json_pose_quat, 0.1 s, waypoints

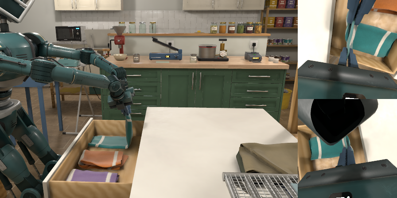R 615 -45 866, 19 51 -84, 97 0 23, 3. L 615 41 845, 23 -12 -96, -97 1 -23, 7. Base. Camera 794 -1320 1312, -5 96 -28, 100 5 0
{"right": {"position": [0.615, -0.045, 0.866], "rotation": [0.108, -0.655, -0.700, -0.262], "gripper": 0.003}, "left": {"position": [0.615, 0.041, 0.845], "rotation": [0.040, -0.693, 0.709, -0.126], "gripper": 0.007}, "base": [0.000, 0.000, 0.000]}

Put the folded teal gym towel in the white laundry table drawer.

{"right": {"position": [0.595, -0.041, 0.866], "rotation": [0.105, -0.653, -0.701, -0.266], "gripper": 0.000}, "left": {"position": [0.600, 0.045, 0.845], "rotation": [0.024, -0.695, 0.710, -0.109], "gripper": 0.004}}
